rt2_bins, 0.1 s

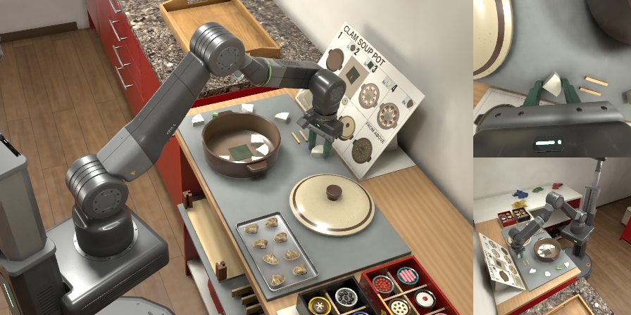R 693 -178 32, 0 0 -100, -2 100 0, 42. Base. Camera -408 -944 1179, 52 53 -67, 72 -69 2

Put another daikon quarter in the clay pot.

0 128 128 128 128 128 128 176 128 128 128
